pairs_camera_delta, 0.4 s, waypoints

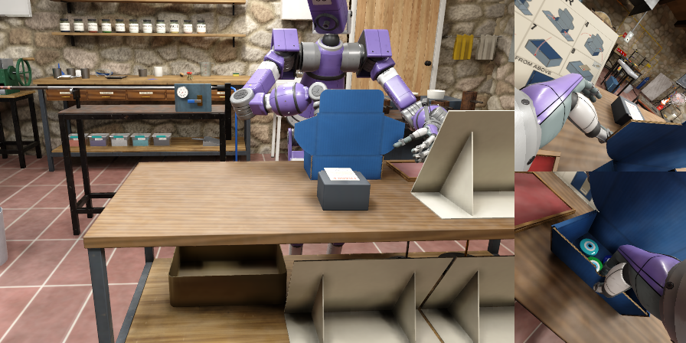R 259 -54 1471, -1 92 40, 26 39 -88, 0, tips 16 41 124, 20 54 126, 4 52 124, -12 49 122. L 447 -69 1265, -90 42 -13, -27 -28 92, 76, tips 15 -1 125, 21 -92 125, 4 -92 125, -12 -93 122. Base. Camera 416, 1 -96 -29

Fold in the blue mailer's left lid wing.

R: position x=+0 y=+3 z=+2 rotation rx=+0.0 ry=-0.1 rz=+0.1 thumb thumb_x=+3 thumb_y=+28 thumb_z=-14 index index_x=+0 index_y=-19 index_z=-9 middle middle_x=+0 middle_y=-7 middle_z=-3 ring ring_x=+1 ring_y=-5 ring_z=-3 | L: position x=+0 y=-6 z=+13 grip=+1 thumb thumb_x=+0 thumb_y=+1 thumb_z=+0 index index_x=+0 index_y=+0 index_z=+0 middle middle_x=+0 middle_y=+0 middle_z=+0 ring ring_x=+0 ring_y=+0 ring_z=+0 | base forward=+0 left=+0 turn_left=+0.0
